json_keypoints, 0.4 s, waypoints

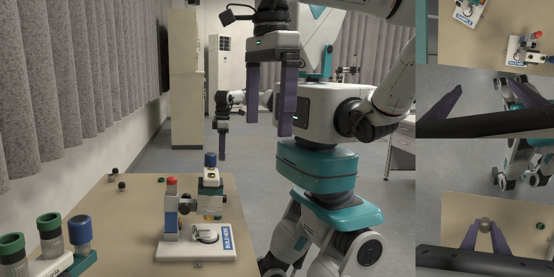R 267 -346 902, 1 -2 -100, 27 96 -2, 30. L 400 330 1178, 0 0 -100, 0 -100 0, 128. Base. Camera 666 843 1284, -26 -94 -24, -96 27 0
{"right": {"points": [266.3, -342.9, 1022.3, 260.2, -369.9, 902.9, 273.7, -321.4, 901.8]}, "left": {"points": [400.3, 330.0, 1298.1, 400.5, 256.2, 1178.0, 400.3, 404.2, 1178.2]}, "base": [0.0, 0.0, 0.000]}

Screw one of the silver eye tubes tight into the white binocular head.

{"right": {"points": [308.9, -236.0, 1120.8, 310.3, -248.1, 1001.0, 310.6, -227.8, 1000.6]}, "left": {"points": [400.4, 330.4, 1298.3, 400.6, 256.4, 1178.3, 400.4, 404.4, 1178.3]}, "base": [-0.1, -0.1, 0.000]}
